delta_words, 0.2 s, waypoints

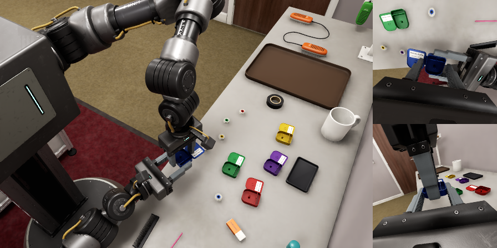R -25 701 435, 77 -1 64, 64 1 -77, 52. L -22 685 436, 0 100 0, -77 0 -64, 56. Camera 820, -1 78 63, 100 1 0

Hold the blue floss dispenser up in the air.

R left 1 up 1 tipnear 1 close 6 L right 20 up 20 near 10 tipaway 0
